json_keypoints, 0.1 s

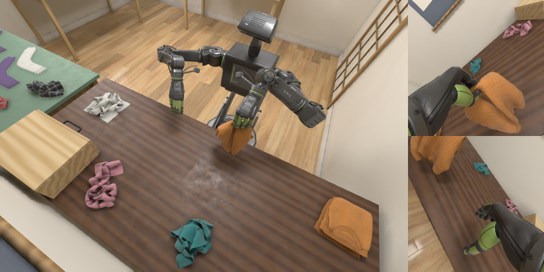R 441 -227 140, 0 0 -100, 87 50 0, 86, tips 15 -3 125, 21 97 125, 4 97 125, -12 98 121, -28 97 106. L 493 112 254, 17 -1 -98, -98 8 -17, 0, tips 19 -45 122, 22 -60 127, 5 -53 125, -12 -48 122, -27 -50 110. Base. Camera 1017 191 886, -51 -23 -83, -48 88 5
{"right": {"points": [441.2, -227.1, 259.7, 395.2, -253.6, 139.8, 487.0, -200.9, 139.6], "thumb": [14.7, -3.4, 124.6], "index": [21.0, 97.4, 124.9], "middle": [4.1, 97.4, 124.9], "ring": [-12.1, 98.2, 121.3], "little": [-27.8, 96.7, 106.3]}, "left": {"points": [471.9, 113.0, 372.2, 482.8, 112.7, 252.3, 502.4, 111.1, 255.7], "thumb": [18.7, -44.8, 122.4], "index": [21.6, -59.9, 127.2], "middle": [5.1, -53.4, 125.2], "ring": [-12.4, -48.2, 122.0], "little": [-27.5, -49.8, 109.6]}, "base": [0.0, 0.0, 0.000]}

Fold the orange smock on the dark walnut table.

{"right": {"points": [441.3, -227.2, 259.7, 395.0, -253.7, 139.8, 487.2, -200.8, 139.6], "thumb": [14.8, -3.9, 123.8], "index": [21.0, 97.6, 124.9], "middle": [4.1, 97.6, 124.9], "ring": [-12.0, 98.3, 121.3], "little": [-28.0, 97.9, 106.1]}, "left": {"points": [471.8, 113.0, 372.4, 482.8, 112.7, 252.5, 502.4, 111.1, 256.0], "thumb": [20.9, -78.3, 101.5], "index": [19.1, -30.4, 113.5], "middle": [4.9, -42.0, 118.9], "ring": [-12.2, -48.5, 121.7], "little": [-27.4, -49.7, 109.6]}}
